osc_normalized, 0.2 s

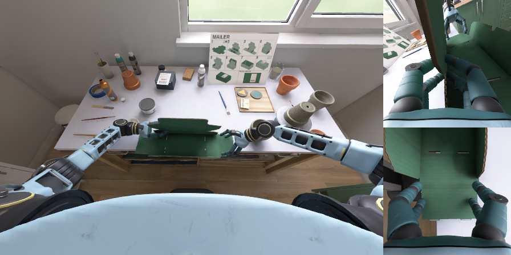R 381 -172 776, 3 57 -82, 100 -2 2, 90, tips 19 -53 132, 19 54 131, -19 52 131, -19 -53 131. L 438 137 812, 1 -99 -16, -93 5 -36, 0, tips 19 1 129, 19 -12 130, -19 -8 129, -19 4 129. Base. Head 1 59. Camera 117 2 1395, 51 1 -86, 1 -100 0

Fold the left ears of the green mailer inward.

[0.000, 0.000, 0.000, 0.000, 0.000, 0.000, -0.62, 0.000, 0.000, 0.000, 0.000, 0.000, 0.000, 0.000, 0.007, 0.000, 0.000, 0.000, 0.000, -0.053, -0.002, -0.031, 0.052, -0.253, -0.068, 1.00, 0.000, 0.000, 0.000, 0.000, 0.000, 0.000, 0.000, -0.005, 0.008, 0.000, 0.000, 0.000, 0.000, 0.000, 0.000, 0.000, 0.000]
